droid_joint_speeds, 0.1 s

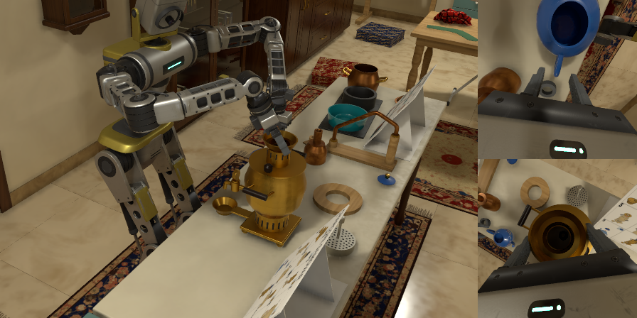R joints 99 38 -85 90 -89 71 13, 559 -109 320, 37 33 -87, 65 -76 -1, 99. L joints 100 58 -124 115 -96 65 -31, 378 258 94, -1 1 -100, -100 -2 1, 48. Torso joints 406. Base. Camera 1059 -1326 1056, -39 76 -52, 87 49 5

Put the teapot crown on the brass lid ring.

[0.00, -0.01, -0.01, 0.00, -0.01, 0.01, 0.01, 0.00, 0.00, 0.00, 0.00, 0.00, 0.00, 0.00, 0.00, 0.56, 0.000, 0.000, 0.000, 0.00]
